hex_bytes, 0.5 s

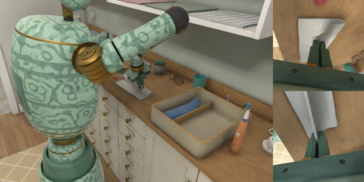R 42 528 982, 19 95 25, 83 -29 48, 3. L -74 526 1158, 41 90 -16, 77 -25 58, 3. Base. Camera 600, 2 49 87, 100 -3 0

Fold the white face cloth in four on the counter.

7CF6F390A7997D77EBF338736D69097A1827804FBA800800800
